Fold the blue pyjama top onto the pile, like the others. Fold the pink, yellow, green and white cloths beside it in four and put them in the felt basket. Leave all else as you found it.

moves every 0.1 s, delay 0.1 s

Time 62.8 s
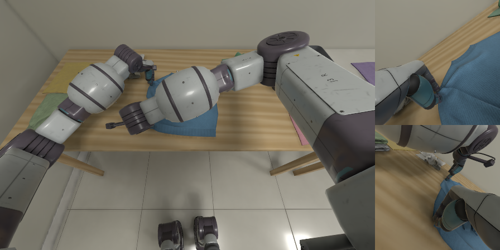C560 R453646338500600500492500600000t515549653i526558653m509556578e563563343 L447646410500600501493501400000t521455653i525435655m509444578e382603287 E494560

R502488501500500503500e509494500 L502487501500499504500
R504484500500501504500e513494500 L505480501500499504500
R506482499499501505500e516493500 L507478500500499505500
R507483499499500505500 L510480499500498505500
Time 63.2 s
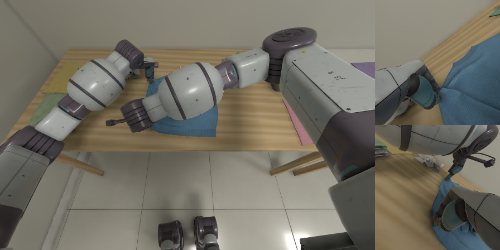C560 R454642338496600500493500600000t515550653i526558653m509556578e566561343 L448640410496600501495500400000t521455653i525435655m509444578e383601289 E494560

R509483501500500505500 L512480501500498505500
R510485501500501505500 L514482501500499506500
R512487500500501505500 L516483501500499506500
R514488499499500506500t506501501i499506502m500499505e525495495 L517486500500499506500t504471489
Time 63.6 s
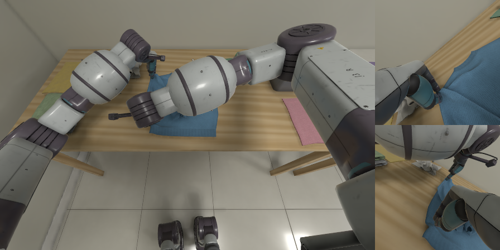C560 R457634338488599500494500600000t515550653i526558653m509556578e575558342 L452632410488599501497501400000t521455653i525435655m509444578e386598295 E494560

R514490499499500506500m500499509e526495494 L519487500500498505500
R515491500500501505500m500499510e526497494 L520489501500498505500
R516494500500501505500i500503501m500500508e527500492 L522492501500499506500
R517496500499500506500t503502499i500501500m499500505e529501490 L522495501500499506500
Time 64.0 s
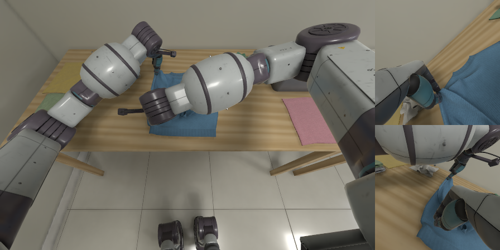C560 R463630338480598499495500600000t518548654i525564655m509554587e585557340 L459626411481598501499501400000t521455653i525435655m509444578e392596301 E494560

R518498501500500506500e530502489 L524496501500498506500
R518501500500501506500t502504499i500498499e529504488 L523501500500498506500
R518504499499501506500t503505499i501496499m500500499 L523503501500499506500
R517506500499501506500m501500497 L522506501500499506500
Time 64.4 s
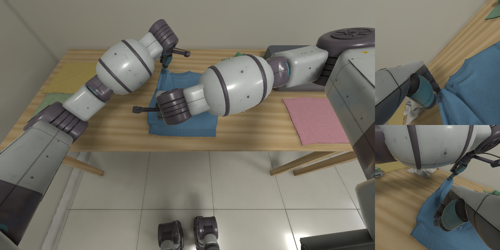C560 R470629338472596499495500600000t519549653i525565655m508554591e598558335 L469625411472596500502501400000t521455653i525435655m509444578e401595307 E494560

R516510500500501506500t502505499m501500496 L521511500500498507500
R515512500500500506500t502504499i500497499m500500496 L520513501501498506500
R513514500500500506500m500500498e523509485 L517516500500498506500e519501507
R511516500500501506500t502503499i500498499e520510486 L514518500500499506500e517501506
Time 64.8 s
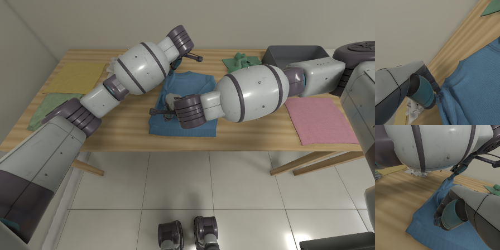C560 R476632338464593499496500600000t519550653i526565655m509554587e609562329 L477628411464593500504501400000t521455653i525435655m509444578e411595311 E494560

R508518500500501506500m500500501e517513486 L511520500501499506500e516503504
R507519500499501506500t502504498i501497499m500500501e515514486 L507521501501499506500
R504515500500500505500m500500499 L504518501500499505500
R502511500500500504500 L502513500500499503500
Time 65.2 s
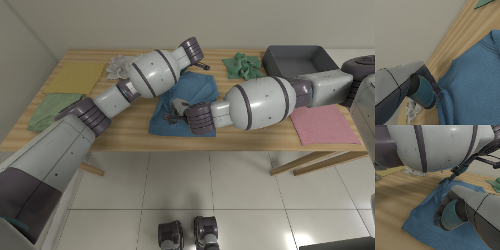C560 R480639338456590498497500600000t519550653i526565655m509554587e617567323 L482636411456590500506502400000t520455653i525435655m509444578e417596313 E494560

R501506500 L501507499
Ri500498499m500500499
Rt501503499 L500500500500500500500
hold
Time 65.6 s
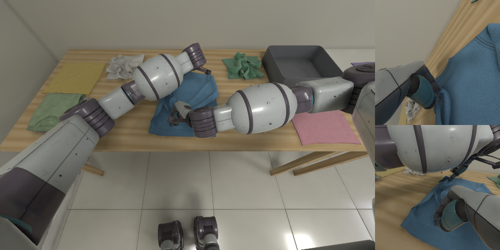C560 R480642338453588498497500600000t520550653i526565655m509555586e619569321 L482640411453588499507503400000t520455653i525435655m509444578e419597313 E494560

hold
hold
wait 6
Ri501498500
hold
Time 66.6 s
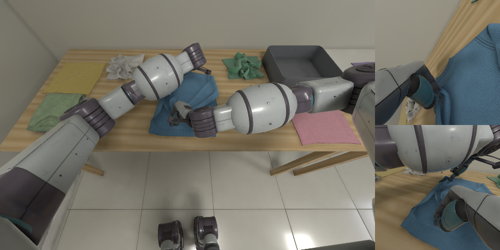C560 R480642338453588498497500600000t519550653i526565655m509555585e619569321 L482640411453588499507503400000t520455653i525435655m509444578e419597313 E494560

hold
Ri500498499
hold
hold
Rt501502499
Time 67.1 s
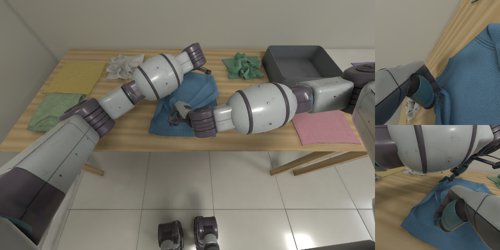C560 R480642338453588498497500600000t519550652i526565655m509555585e619569321 L482640411453588499507503400000t520455653i525435655m509444578e420597313 E494560

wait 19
Rt501503500
hold
hold
hold
hold
hold
hold
hold
hold
hold
hold
hold
hold
Rt501502499
hold
hold
hold
hold
R502497500500500499500t501500500i500501501 Lt504475491i505529487m500500501
R505494501500500498500t501487501i499514502m500500503 Lt502491496i501509496m500501506
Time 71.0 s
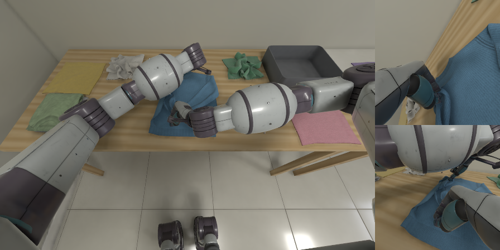C560 R480642338453588498497500600000t519549652i526565655m509555585e619569321 L482640411453588499507503400000t521455653i525435655m509444578e420597313 E494560

R509490502500500497500t501473501i497532502m500500506 L501499501t501512500i497484501m500500507
R512488501499500495500t501469500i496530499m500500507 L501499502t501520501i498480500m500502510
R514487501499500495500i496522498e506481502 L501499502t501523501i497473499m500501509
R513487502499500495500i498509497 L501499501t500514501i498483499
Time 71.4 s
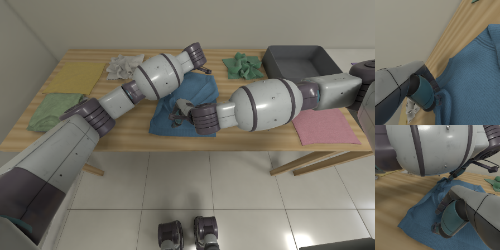C560 R484639339457590498497501600025t520527654i524590658m509554591e621566321 L483640412453588499507503400008t521463653i524424656m509445586e420597313 E494560

R513487502499500495500 L501499501t500504500i499492499
R513486501499500495500t500499500i500500499 L501499502i500499500m500499501
R513487502499500495500 L501499502i500501500
R512488502499499495500 L501499502
